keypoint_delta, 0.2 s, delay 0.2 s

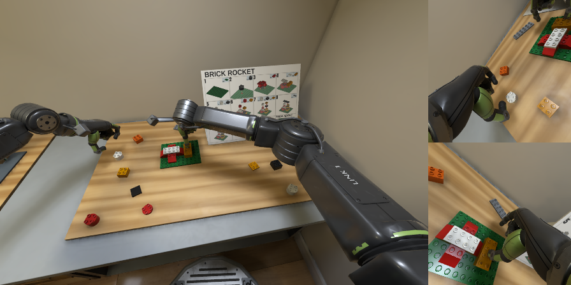R -115 464 472, -1 100 -1, -18 1 98, 44, tips 15 7 124, 15 87 125, 6 43 74, -10 40 66, -21 39 59. L -384 434 406, 0 100 0, -31 0 -95, 27, tips 16 -18 106, 16 -77 108, 6 -44 74, -10 -40 66, -22 -39 59. Base. Head -2 46. Camera 524, 0 72 69, 100 0 0

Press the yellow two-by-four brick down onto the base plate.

R502516500499500496498499505t500500500i500499500m500500500r500500500l501500500 L501499499497501497500501505t500500500i500500500m500500500r500500500l500500500
